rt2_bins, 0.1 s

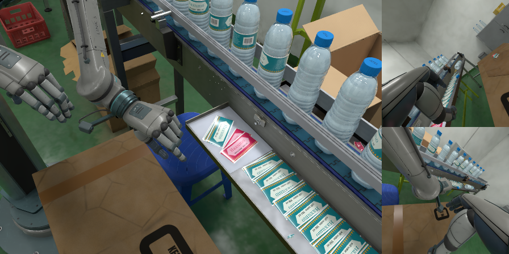R 500 0 349, 0 0 -100, 93 36 0, 93, tips 15 -10 122, 21 103 119, 4 105 123, -13 105 119, -28 101 98. L 730 111 235, 58 9 -81, -81 6 -58, 28, tips 15 -15 122, 15 -80 123, 6 -36 87, -8 -31 78, -19 -32 71. Camera 985 -183 765, -38 54 -75, 82 58 0

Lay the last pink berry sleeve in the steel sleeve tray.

1 128 128 128 128 128 128 0 128 128 128 128 128 128 128 128 128 128 128 128 128 128 128 128 128 128 128 128 128 179 128 128 128 128 128 128 128 128 128 128 128 128 128 128 128
